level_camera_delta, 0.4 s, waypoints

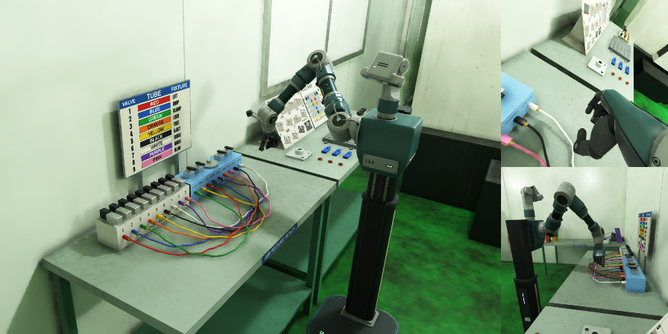R 99 815 1970, -21 98 -5, 51 15 85, 18, tips 17 24 106, 17 70 108, 7 43 74, -10 41 65, -22 40 59. Base. Camera 979, 2 42 91, 100 -4 0

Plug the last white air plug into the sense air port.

R504490492499500499499t499500500i499501499m500500500r500499501l501499501 B500500500
